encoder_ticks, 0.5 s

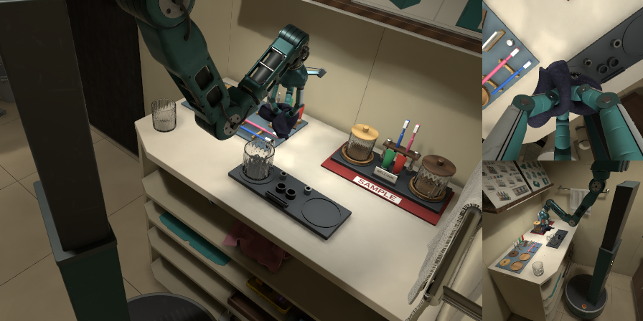R joints -13 21 105 16 -92 157, 504 127 205, -3 -4 -100, -75 -66 5, 5, tips 0 -6 153, 12 7 152, -12 7 152. Torso joints 835. Base. Camera -155 -635 821, 44 64 -63, 86 -51 8
1895,2291,3239,2229,999,3836,5,0,-6,153,12,7,152,-12,7,152,835,0,0,2048

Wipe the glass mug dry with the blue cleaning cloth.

1756,2326,3079,2257,1100,3767,37,0,26,129,-23,-14,120,24,-14,119,835,0,0,2048
